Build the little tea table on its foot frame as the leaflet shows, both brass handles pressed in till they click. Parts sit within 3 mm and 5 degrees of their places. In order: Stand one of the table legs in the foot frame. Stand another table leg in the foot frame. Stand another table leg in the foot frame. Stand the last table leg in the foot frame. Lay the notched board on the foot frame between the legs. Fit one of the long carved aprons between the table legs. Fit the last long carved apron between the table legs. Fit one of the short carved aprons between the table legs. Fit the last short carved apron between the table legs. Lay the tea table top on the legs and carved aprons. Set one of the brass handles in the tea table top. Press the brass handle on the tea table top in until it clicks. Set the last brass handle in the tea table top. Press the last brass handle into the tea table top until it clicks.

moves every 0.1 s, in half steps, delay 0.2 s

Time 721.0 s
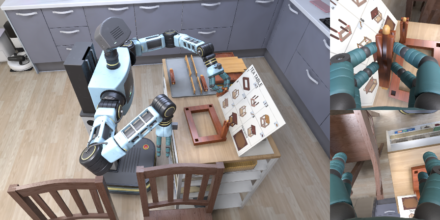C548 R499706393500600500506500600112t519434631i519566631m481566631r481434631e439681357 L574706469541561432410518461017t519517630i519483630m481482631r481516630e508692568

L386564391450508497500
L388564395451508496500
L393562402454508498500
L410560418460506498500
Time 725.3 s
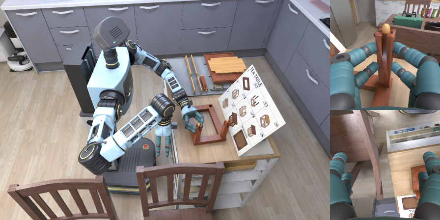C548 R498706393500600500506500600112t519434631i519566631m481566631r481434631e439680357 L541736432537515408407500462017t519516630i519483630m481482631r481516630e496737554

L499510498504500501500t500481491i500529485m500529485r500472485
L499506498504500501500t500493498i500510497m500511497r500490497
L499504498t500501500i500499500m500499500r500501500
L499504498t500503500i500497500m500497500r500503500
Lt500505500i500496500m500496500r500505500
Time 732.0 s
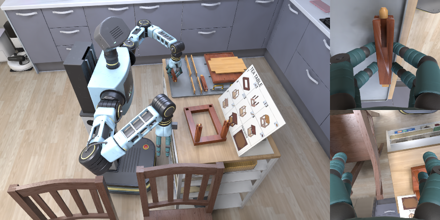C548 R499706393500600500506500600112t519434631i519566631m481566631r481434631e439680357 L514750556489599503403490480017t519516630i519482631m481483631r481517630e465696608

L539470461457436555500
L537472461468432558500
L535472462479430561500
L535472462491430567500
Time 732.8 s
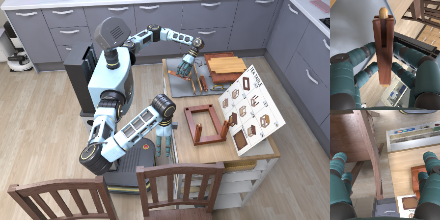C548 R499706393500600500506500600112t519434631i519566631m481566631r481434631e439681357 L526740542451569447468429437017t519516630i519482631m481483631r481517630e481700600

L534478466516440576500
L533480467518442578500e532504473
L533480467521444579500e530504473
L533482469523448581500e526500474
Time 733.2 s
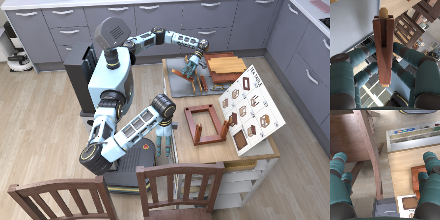C548 R499706393500600500506500600112t519434631i519566631m481566631r481434631e439681357 L532736536446551432524433430017t519516630i519482631m481483631r481517630e488703595

L531482469526450584500
L531484469526452584500
L533484469527454586500
L531486469527458586500
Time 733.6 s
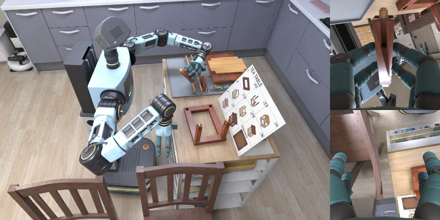C548 R499706393500600500506500600112t519434631i519566631m481566631r481434631e439681357 L538732530448535422570466438017t519516630i519482631m481483631r481517630e492703591

L531488469527460588500
L531488469527462588500
L531490469527462588500
L531490469528462590500
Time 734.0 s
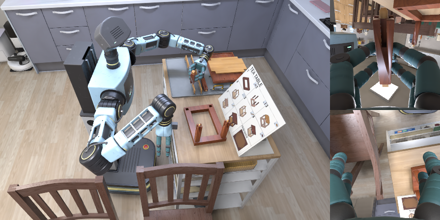C548 R499706393500600500506500600112t519434631i519566631m481566631r481434631e439681357 L544730525454523414589516457017t519516630i519482631m481483631r481517630e495704588

L529492470526464590500
L529492470524466591500e508492492
L529494470524468591500
L529496470523468593500
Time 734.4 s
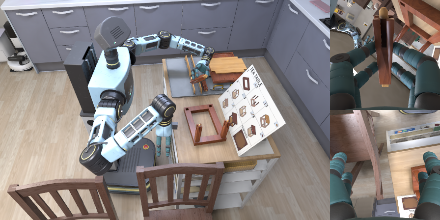C548 R499706393500600500506500600112t519434631i519566631m481566631r481434631e439681357 L550728519463515408574565481017t519516630i519482631m481483631r481517630e497704586

L529496470523468593500
L527496470521468594500
L527496470518468592500
L525496471516470593500
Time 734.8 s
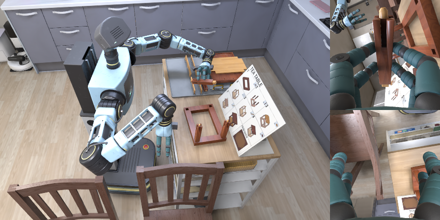C548 R499706393500600500506500600112t519434631i519566631m481566631r481434631e439681357 L556728514474510404531595502017t519516630i519482631m481483631r481517630e498703585

L525498471514470593500
L525500469513470596500e505484497
L525500469511468596500
L522502467509468595500
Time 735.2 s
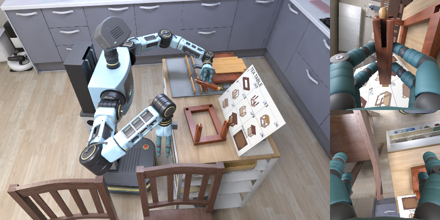C548 R499706393500600500506500600112t519434631i519566631m481566631r481434631e439681357 L560727509484509402483598512017t519516630i519482631m481483631r481517630e498701585

L518502466506468594500t500477489i501537477
L516504465502468595500
L513504463500468595500
L511508462497468592500
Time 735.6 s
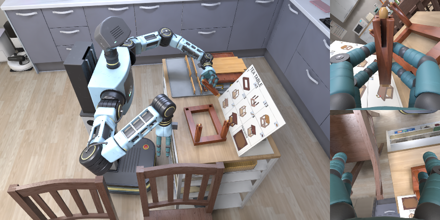C548 R499706393500600500506500600112t519434631i519566631m481566631r481434631e439681357 L565728502499509400427568507017t519516630i519482630m481483631r481517630e498698585

L509512463498470587500
L506518469499474573500
L504522476498480556500
L500524485499486535500
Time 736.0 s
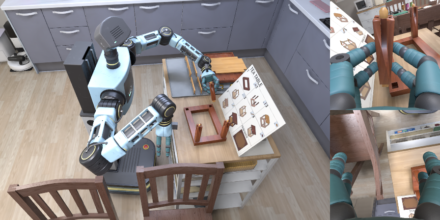C548 R499706393500600500506500600112t519434631i519566631m481566631r481434631e439681357 L567729497510511401404527493017t519516630i519482630m481483631r481517630e498696585

L500522494499492519500
L498516499
hold
L498502501
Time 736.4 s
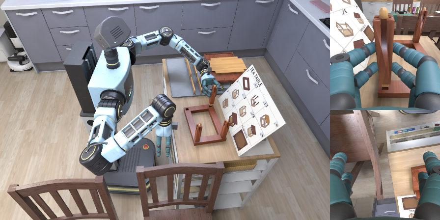C548 R499706393500600500506500600112t519434631i519566631m481566631r481434631e439681357 L568734493517514402401500483017t519516630i519482630m481483631r481517630e499696584

hold
hold
L498500501501500498500
L496504501501498498500
L496508501503498495500
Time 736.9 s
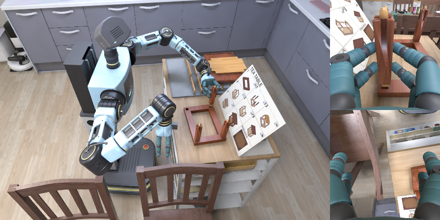C548 R499706393500600500506500600112t519434631i519566631m481566631r481434631e439681357 L568735493517514402401500483017t519516630i519482630m481483631r481517630e499697584

L496512501
L498512501e503498495
L498512501
hold
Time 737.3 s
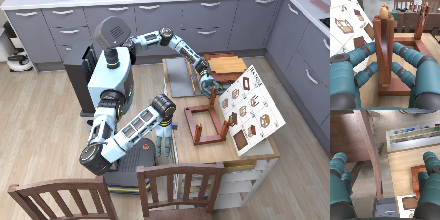C548 R499706393500600500506500600112t519434631i519566631m481566631r481434631e439681357 L568736493518515403402502482017t519516630i519482630m481483631r481517630e499697584

hold
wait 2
L498508501
L498512501
L498520501
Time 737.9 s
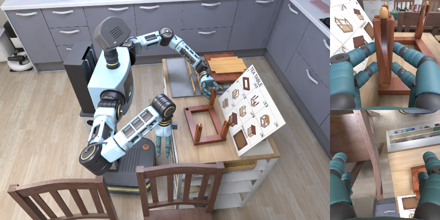C548 R499706393500600500506500600112t519434631i519566631m481566631r481434631e439681357 L568737493518514403402503482017t519516630i519482630m481483631r481517630e499697584

L498528501
L499536502501498502500
L499540502
L500538500t500476487i500537478
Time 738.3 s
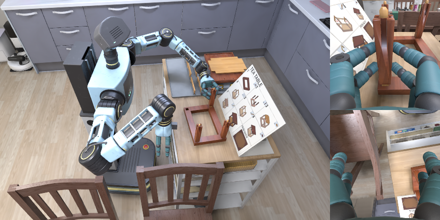C548 R499706393500600500506500600112t519434631i519566631m481566631r481434631e439680357 L568738493518514403402503482017t519516630i519482630m481483631r481517630e500698583

L500532500
hold
hold
hold
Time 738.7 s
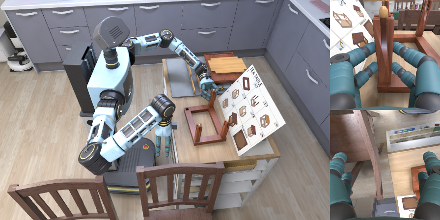C548 R499706393500600500506500600112t519434631i519566631m481566631r481434631e439680357 L568741493519513403402503481017t519515630i519482630m481483631r481516630e500700583

L499518502501500502500
L499510502t499482492i500529485m500529485r500473486
L501506502t500494498i500511497m500510497r500490497
L501506502501500502500t500501500i500499500m500499500r500501500
Lt500503500i500497500m500497500r500503500
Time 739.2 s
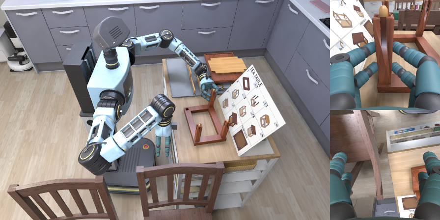C548 R499706393500600500506500600112t519434631i519566631m481566631r481434631e439680357 L568741493519513403402503481017t520516630i519482631m481483631r481517630e500700583

L498504501t500504500i500495500m500495500r500504500
Lt499506500i500494500m500494500r500505500
L496496501t499506500i500496500r500505500
Lt499504500i500498500m500497500r500503500
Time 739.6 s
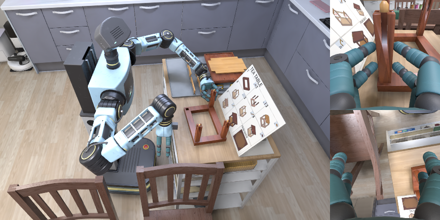C548 R499706393500600500506500600112t519434631i519566631m481566631r481434631e439680357 L569742493519513403402502481025t520520630i519478631m481479631r481521630e500700583

Lm500499500
Lt500500501
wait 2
L497498503
L496492509
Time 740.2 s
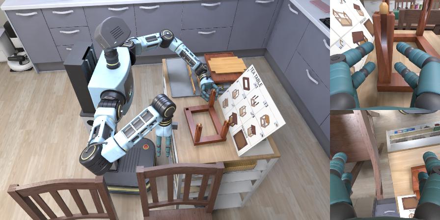C548 R499706393500600500506500600112t519434631i519566631m481566631r481434631e439681357 L568742493519513403402502481033t519525631i519475631m481475631r481524631e500700583

L494484518499498498500
L496470532500496494500
L497456544501494489500t500499500
L505444548506486476500t500492498i500510497m500510497r500490498
L515436550511476462500t500498500i500503500m500503500r500498501
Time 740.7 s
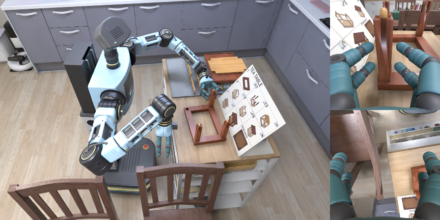C548 R499706393500600500506500600112t519434631i519566631m481566631r481434631e439681357 L568740496520513403402503480033t519524631i519475631m481475631r481524631e498699585

L525436549520464449500t500490497i500515496m500515496r500486496
L531440548526452443500t500502501i500498501m500498501r500503501
L529452546538444447500r500503501
L524462545545436457500i500493502m500493502
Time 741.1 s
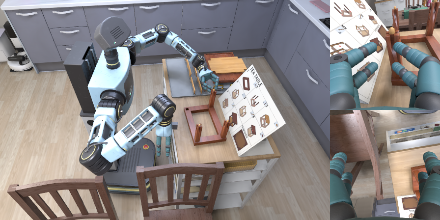C548 R499706393500600500506500600112t519434631i519566631m481566631r481434631e439681357 L571730504534514407407522469022t519519630i519481630m481481630r481519630e491695593

L519472547553434472500
L515482550559432487500
L511490551563436502500r500501500e507446494
L507500550567440519500e529438476
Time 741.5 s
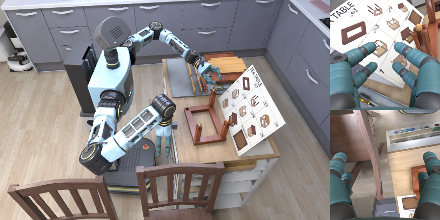C548 R499706393500600500506500600112t519434631i519566631m481566631r481434631e439681357 L576723512567521429432554451026t519521631i519479631m481479631r481521631e482696600

L503510549567448536500e543430460
L498518548567458551500
L494524547562468564500
L489526546557478574500
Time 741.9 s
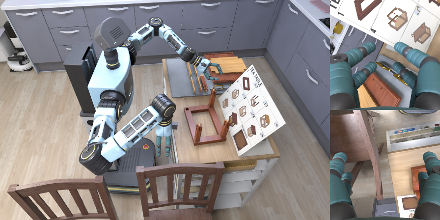C548 R499706393500600500506500600112t519434631i519566631m481566631r481434631e439680357 L579723521584545468445569453027t519522631i519478631m481478631r481522631e485686598

L487530545549488582500
L486534541539498587500
L483542538528508592500
L479550537518514592500
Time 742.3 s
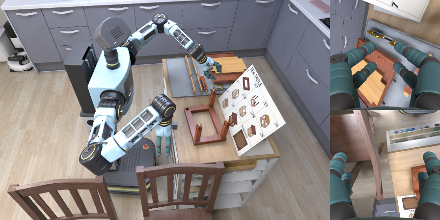C548 R499706393500600500506500600112t519434631i519566631m481566631r481434631e439680357 L577728530562579500426558466027t519522631i519478631m481478631r481522631e494676587

L476558535511520590500
L471564532506522585500
L472566528500522572500
L473562522498518556500e535546431
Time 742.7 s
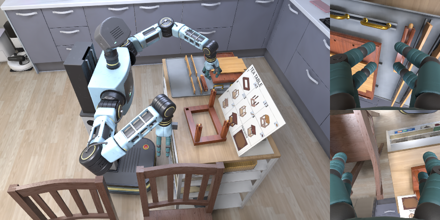C548 R499706393500600500506500600112t519434631i519566631m481566631r481434631e439681357 L573737537514598511404516477027t519522631i519478631m481478631r481522631e503677575

L479548516499512535500
L486532510
L491516506
L495508503
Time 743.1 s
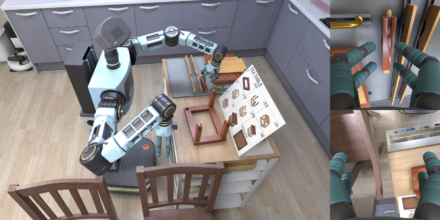C548 R499706393500600500506500600112t519434631i519566631m481566631r481434631e439681357 L569747540481598511402482488027t519522631i519478631m481478631r481522631e509685564

L497502503500500500500
hold
hold
hold
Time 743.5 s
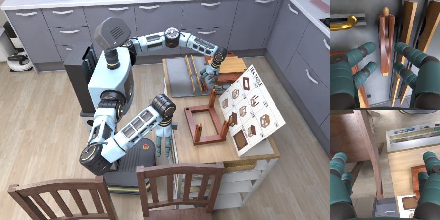C548 R499706393500600500506500600112t519434631i519566631m481566631r481434631e439681357 L567750541476596511403478489027t519522631i519478631m481478631r481522631e510686563

L497508503
L493518504
L491532504500502500500
L489540505t500494500i500505500m500505500r500495500
L489536505
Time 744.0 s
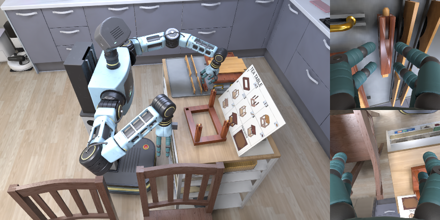C548 R499706393500600500506500600112t519434631i519566631m481566631r481434631e439681357 L567751541476596511403477489027t519522631i519478631m481478631r481522631e510687563

L491528504t500494500r500495500
Lt500500499i500499500m500505500r500495500
Lt500494498i500508498m500507498r500493498
L497504503t500485494i500524490m500522491r500477490
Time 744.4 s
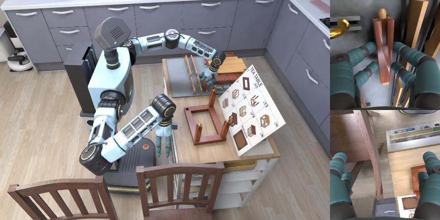C548 R499706393500600500506500600112t519434631i519566631m481566631r481434631e439681357 L566757542476596512403477490021t519518632i519480631m481482631r481519631e509689565

Lt500476489i500536481m500534481r500464480
Lt500474487i500539477m500537477r500461476
Lt500475487
L499498502
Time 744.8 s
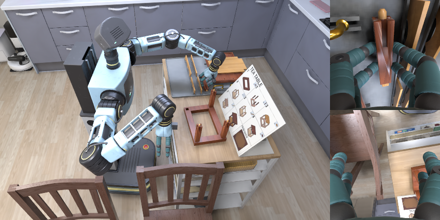C548 R499706393500600500506500600112t519434631i519566631m481566631r481434631e439681357 L566758542477597512403478490018t519515630i519481631m481483631r481517631e509689565

L499492502t500476488r500463477
L499478498i500539477
L500456494
L498432484498500499500
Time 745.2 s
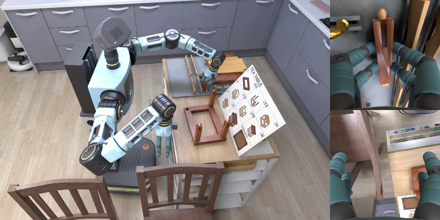C548 R499706393500600500506500600112t519434631i519566631m481566631r481434631e439681357 L566757542476596512403477490018t519515630i519481631m481483631r481517631e509689565

L491410473496500499500e495458497
L480394464490500501500e491452504
L472384458480500501500e487452514
L464388450463500501500e480462532
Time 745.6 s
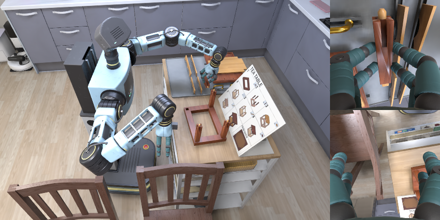C548 R499706393500600500506500600112t519434631i519566631m481566631r481434631e439681357 L566746539477597510403478490017t519515630i519481631m481483631r481517631e509685565

L456402443444500500500e471478555
L447426431428500500500
L439452419413498498500
L432474408404498496500
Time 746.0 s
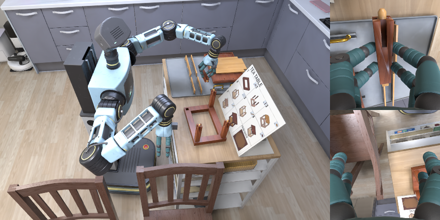C548 R499706393500600500506500600112t519434631i519566631m481566631r481434631e439681357 L561730531477597494403477494017t519515630i519481631m481483631r481517631e505678570

L426488400399496494500
L423500396398494490500e434572588
L422510392397492488500
L425522398399490485500t500477489
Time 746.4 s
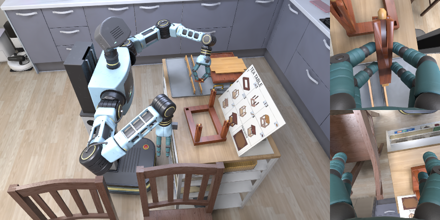C548 R499706393500600500506500600112t519434631i519566631m481566631r481434631e439681357 L551724515480582447402479506017t519515630i519481631m481483631r481517631e497685585

L431536404405488486500e448610537
L444546422420488486500e455616518
L457552441439488489500e465610501
L472548464459490492500e474586495
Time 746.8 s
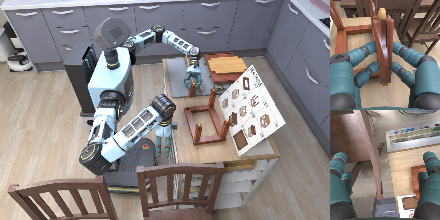C548 R499706393500600500506500600112t519434631i519566631m481566631r481434631e439681357 L537727494489536407401494510017t519515630i519481631m481483631r481517631e488699596

L483538482e483558492
L492522492489498499500
L495510497
hold
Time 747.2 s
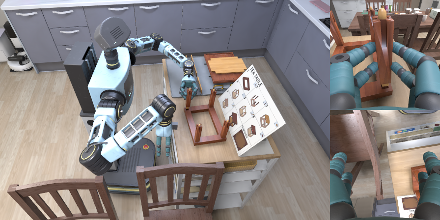C548 R499706393500600500506500600112t519434631i519566631m481566631r481434631e439681357 L533733488495515401400500506017t519515630i519481631m481483631r481517631e483714596

hold
Li500539476m500537476
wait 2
L499500502500496500500
L499500502501494498500e491506504
L497502503501490496500e484508508
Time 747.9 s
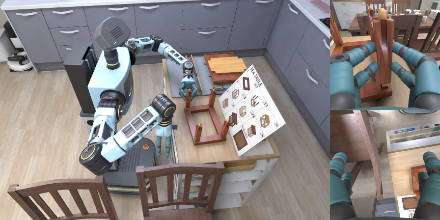C548 R499706393500600500506500600112t519434631i519566631m481566631r481434631e439681357 L533734487494514401400500506017t519515630i519481631m481483631r481517631e482716595

L495504503503488495500
L495506503501490496500
L496510501e488512503
L498512501499496498500t499478490r500463476e491518498
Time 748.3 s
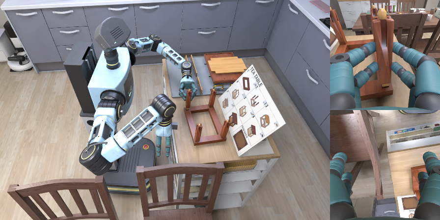C548 R499706393500600500506500600112t519434631i519566631m481566631r481434631e439681357 L533735488500515401400502500017t519515630i519481631m481483631r481517631e480717597

L498510501e493518496
L498506501e495512497
hold
hold
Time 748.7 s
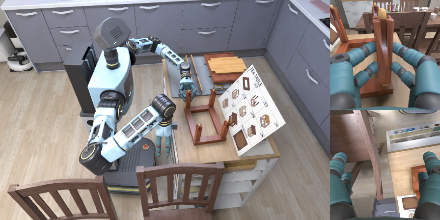C548 R499706393500600500506500600112t519434631i519566631m481566631r481434631e439680357 L532736488503515401400503498017t518515630i519481631m481483631r481517631e478719597

hold
L501508502
L499512502
L499520502e497516495
L500528500e494524491
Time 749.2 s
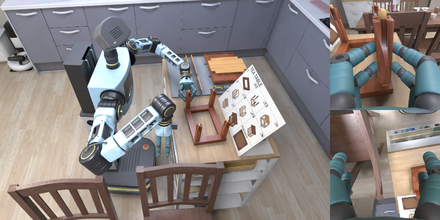C548 R499706393500600500506500600112t519434631i519566631m481566631r481434631e439680357 L532737488503514401400503498017t518515630i519481631m481483631r481517631e478719597

L500534500502500501500
L500538500
L500534500
L500530500
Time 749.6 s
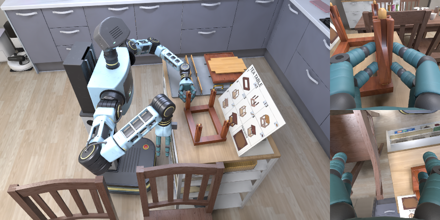C548 R499706393500600500506500600112t519434631i519566631m481566631r481434631e439680357 L532739488503514401400503498017t518515630i519481631m481483631r481517631e477722596

Lt500476487i500538477m500536477r500464478
hold
hold
hold
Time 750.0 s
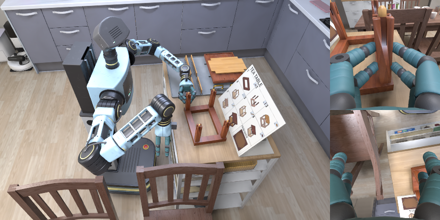C548 R498706393500600500506500600112t519434631i519566631m481566631r481434631e439680357 L532741488503514401400503497017t519515630i519481631m481483631r481517631e477723595

L499516502502500501500
L499510502500500500500t499481491i500530485m500529485r500471485
L499506502t500493497i500511496m500510496r500490496
Lt500501500i500499500m500499500r500501500
L499504502t500503500i500497500m500497500r500503500
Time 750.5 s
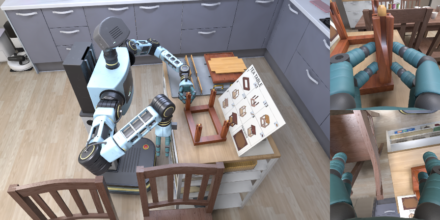C548 R499706393500600500506500600112t519434631i519566631m481566631r481434631e439680357 L532741488504514401400504497017t519515630i519481631m481483631r481517631e477723595

Lt500505500i500495500m500495500r500505500
Lt499507500i500494500m500494500r500506500
Lt499506501i500497500
Lm500498500r500502500
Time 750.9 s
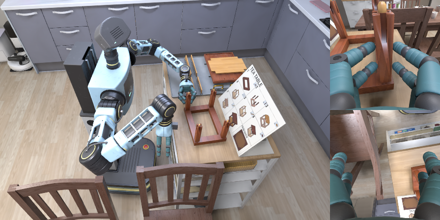C548 R499706393500600500506500600112t519434631i519566631m481566631r481434631e439680357 L533742488503514401400503497026t520519630i519477631m481479631r481521631e477724595

L498500501i500501500m500499500
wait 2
L498496507
L498488517
L498480532
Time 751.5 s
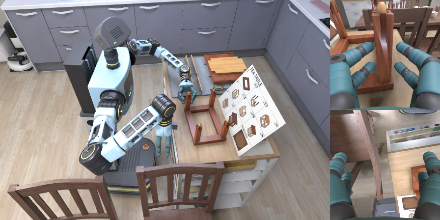C548 R499706393500600500506500600112t519434631i519566631m481566631r481434631e439680357 L533742488503514401400503497033t519524631i519475631m481475631r481524631e477723595

L498470548e475488521
L497468550e472490520
L495472545
L497482530
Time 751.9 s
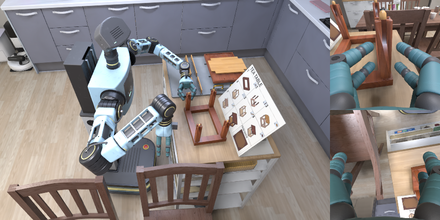C548 R499706393500600500506500600112t519434631i519566631m481566631r481434631e439680357 L532738493503514401400503497033t519524631i519475631m481475631r481524631e474721598

L498490515
hold
hold
hold
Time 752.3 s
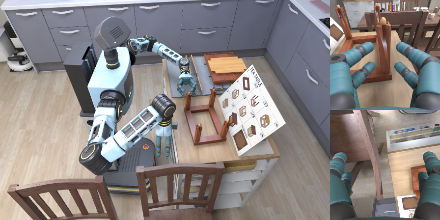C548 R499706393500600500506500600112t519434631i519566631m481566631r481434631e439680357 L532735498503514401400503497033t519524631i519475631m481475631r481524631e471720600

R498494501 L498494501
R498482501e500480500 L498482501e502484499
R498464501e500462500 L498464501e502466499
R498446501e498444501 L498446501e502450499
R496438501e499436502 L498436501e502444499
R496438501e501436502 L498436501e502444499
